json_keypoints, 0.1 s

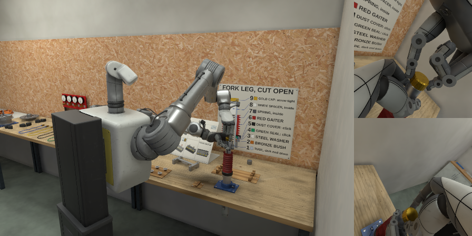R 640 -156 296, 0 0 -100, -69 -73 1, 15, tips 15 29 134, 17 72 136, 7 48 68, -11 47 60. L 636 -173 241, -25 -88 -41, -96 27 1, 0, tips 17 -39 133, 18 -58 134, 7 -51 67, -11 -47 60. Base. Camera -460 -852 741, 69 68 -26, 70 -71 0
{"right": {"points": [640.8, -155.1, 415.8, 652.4, -143.1, 295.7, 628.6, -168.1, 295.9], "thumb": [15.1, 29.3, 133.8], "index": [17.5, 72.0, 135.6], "middle": [7.3, 48.2, 67.9], "ring": [-10.7, 47.0, 60.1]}, "left": {"points": [666.4, -67.3, 290.0, 626.3, -169.9, 241.4, 645.5, -175.4, 241.2], "thumb": [16.7, -38.5, 132.9], "index": [18.1, -58.5, 134.0], "middle": [7.2, -50.5, 67.4], "ring": [-11.2, -46.6, 60.0]}, "base": [0.0, 0.0, 0.000]}

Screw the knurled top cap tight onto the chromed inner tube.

{"right": {"points": [639.7, -153.6, 415.8, 651.2, -141.9, 295.8, 627.7, -166.2, 295.9], "thumb": [15.1, 28.6, 133.8], "index": [17.5, 73.0, 135.6], "middle": [7.4, 48.0, 67.6], "ring": [-10.6, 47.1, 60.1]}, "left": {"points": [664.8, -66.3, 290.5, 625.8, -169.3, 241.8, 645.0, -174.6, 241.7], "thumb": [16.7, -37.7, 132.7], "index": [18.7, -58.1, 134.1], "middle": [7.1, -50.5, 68.4], "ring": [-11.2, -46.7, 59.9]}, "base": [-0.1, 0.1, 0.000]}
